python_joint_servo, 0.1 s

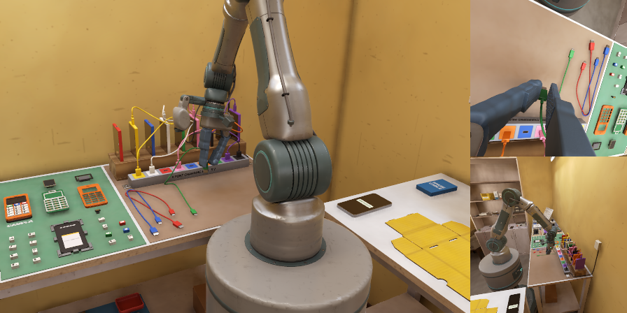R joints -13 25 116 17 52 -18, 429 151 96, -26 17 -95, -29 92 24, 14. Torso joints 171. Base. Camera -764 212 622, 91 -11 -39, -11 -99 3
arm.servo_j([-0.232, 0.445, 2.033, 0.290, 0.901, -0.309])
arm.gripper.move(0.014)
torso.move(0.171)
base.move(0.000, 0.000, 0.000)

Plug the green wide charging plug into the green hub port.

arm.servo_j([-0.199, 0.415, 2.049, 0.300, 0.752, -0.369])
arm.gripper.move(0.000)
